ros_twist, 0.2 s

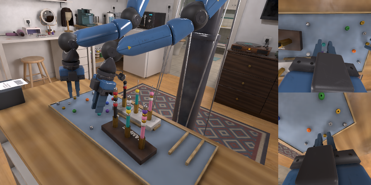R 548 -278 42, 0 0 -100, 90 -44 0, 19. L 552 -109 46, 29 -6 -96, -20 -98 0, 22. Base. Camera 892 354 404, -71 -55 -45, -64 77 7

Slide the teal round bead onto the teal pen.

right_twist: {linear: {x: 0.000, y: 0.000, z: 0.000}, angular: {x: 0.00, y: 0.00, z: 0.00}}
right_gripper: {position: 0.019}
left_twist: {linear: {x: 0.000, y: 0.003, z: -0.038}, angular: {x: 0.00, y: 0.00, z: 0.00}}
left_gripper: {position: 0.022}
cmd_vel: {linear: {x: 0.000, y: 0.000}, angular: {z: 0.00}}
